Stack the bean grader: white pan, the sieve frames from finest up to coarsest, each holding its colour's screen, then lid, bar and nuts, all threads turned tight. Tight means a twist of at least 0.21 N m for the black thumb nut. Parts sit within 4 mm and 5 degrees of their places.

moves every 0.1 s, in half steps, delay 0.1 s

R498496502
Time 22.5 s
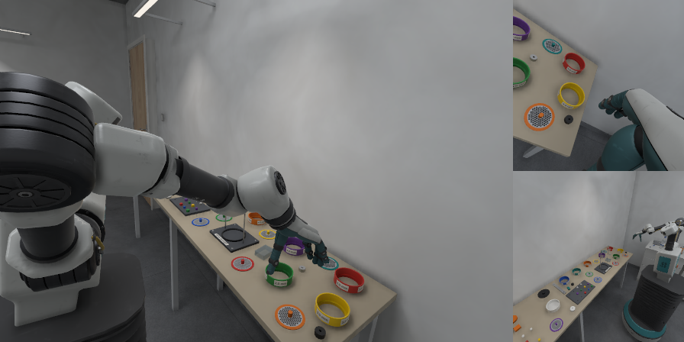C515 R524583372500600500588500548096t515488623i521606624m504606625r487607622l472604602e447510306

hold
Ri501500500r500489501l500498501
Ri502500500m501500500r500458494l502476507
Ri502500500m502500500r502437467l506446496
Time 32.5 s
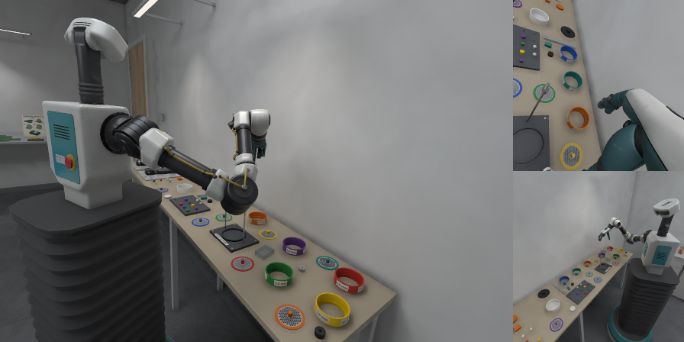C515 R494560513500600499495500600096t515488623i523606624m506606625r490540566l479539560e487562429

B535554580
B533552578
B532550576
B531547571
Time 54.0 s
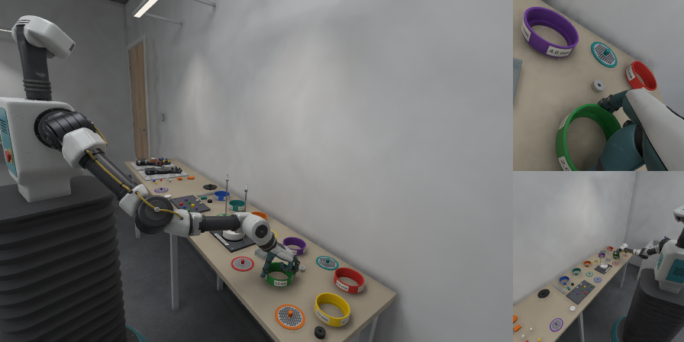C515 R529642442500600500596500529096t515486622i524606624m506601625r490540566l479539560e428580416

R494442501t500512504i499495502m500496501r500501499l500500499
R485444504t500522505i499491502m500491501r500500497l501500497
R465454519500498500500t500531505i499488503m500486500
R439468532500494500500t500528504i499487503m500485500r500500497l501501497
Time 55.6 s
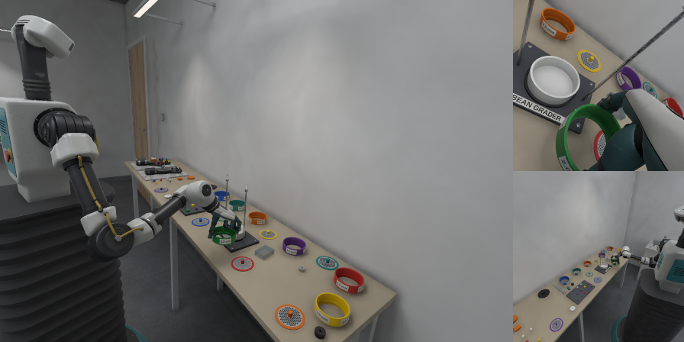C515 R471625480501600500587499550096t514489623i525602625m506600625r490542556l478541551e401598408

R494490594500488502500t501530505i498486503r500502499
R521490594500490502500
R543494591500490500500
R553498580500490498500
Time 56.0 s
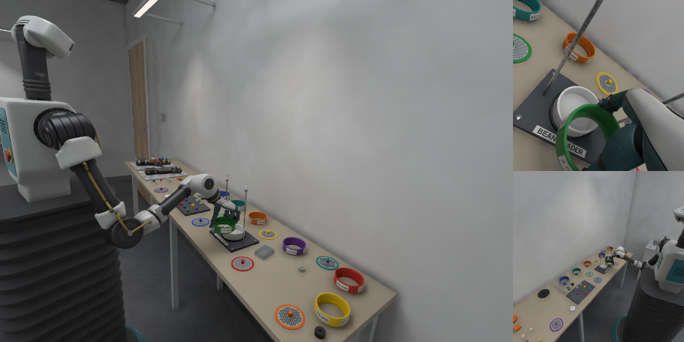C515 R474624500499600500582501557096t515488623i524603625m506600625r490543556l478541551e400601434

R546504559
R531510535500496498500
R514520514
R504522503
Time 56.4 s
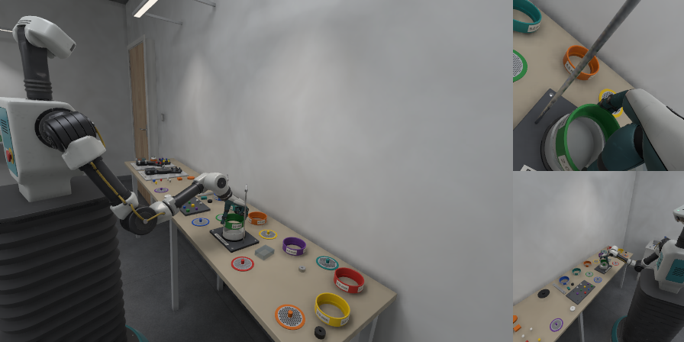C515 R482627509500600499580500560096t515488623i524603625m506600625r490543556l478541551e404598444

R498514500
R498502500
hold
hold
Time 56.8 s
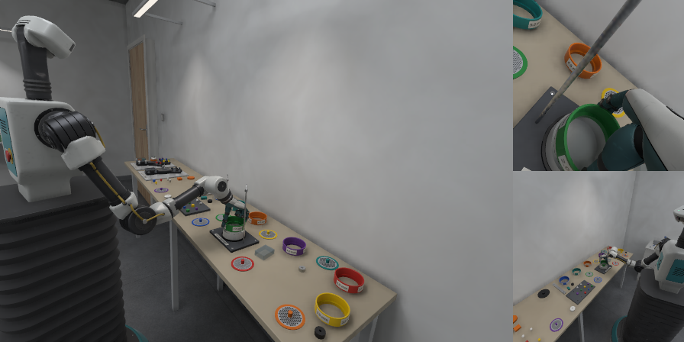C515 R482629509500600500580500560096t515488623i524603625m506600625r490543556l478541551e403598444

R496500501500500498500
R493502503501500496500
R493508503499500496500
R496510499
R498510500
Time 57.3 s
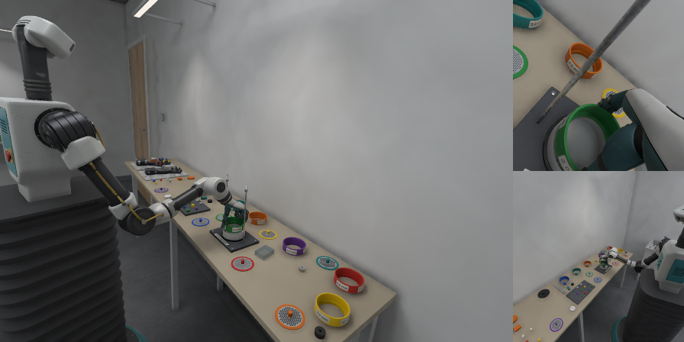C515 R482630509502600500580498560096t515488623i524603625m506600625r490543556l478541551e402599444

R498506500
hold
Rt499531505i499487503
hold
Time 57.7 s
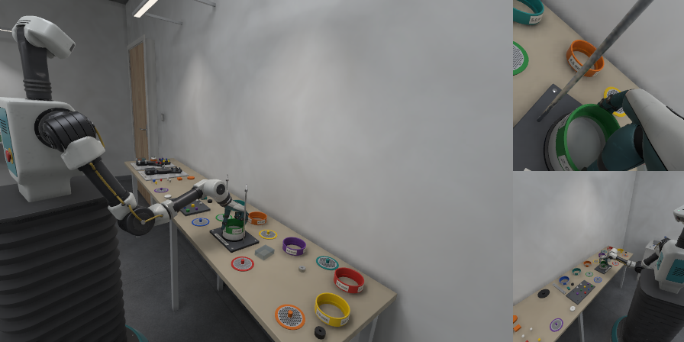C515 R482632509503600499580498560096t515488623i524603625m506600625r490543556l478541551e401599444

hold
Rt503488496i501507498m500510499l501500500
Rm501511498
Rm501511498
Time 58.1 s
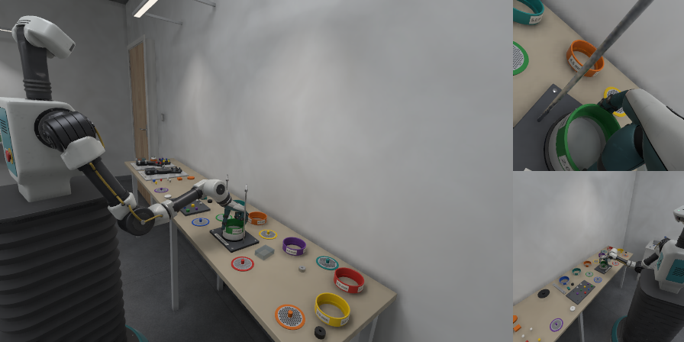C515 R482632509503600499580498560096t515486622i524606624m506604625r490543556l478541551e401599444

Ri500508496m500509498
Ri499506497m498503500
Ri498504498m498501501
Ri498499501m498499501
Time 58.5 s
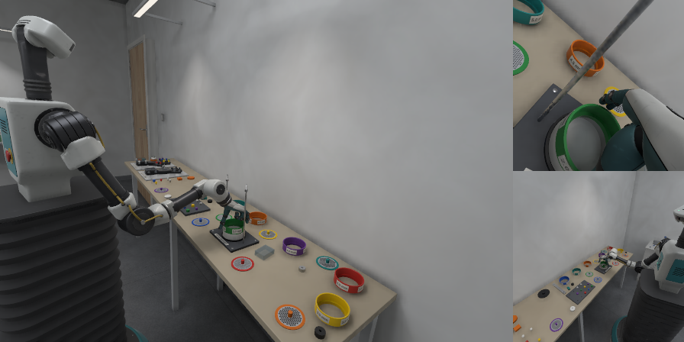C515 R482632509503600499580498560096t517477619i524615620m506614623r490543556l479541551e401599444

Ri498498501
Ri499500500
hold
hold
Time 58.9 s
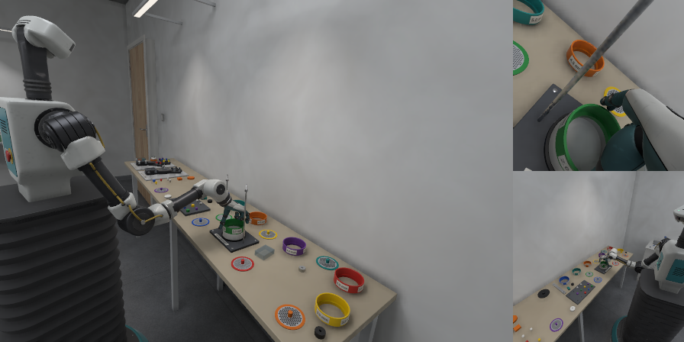C515 R482632509503600499580498560096t517477619i522612622m504614624r490543556l479541551e401599444

R498484500
R496468499
R496454499
R498450500
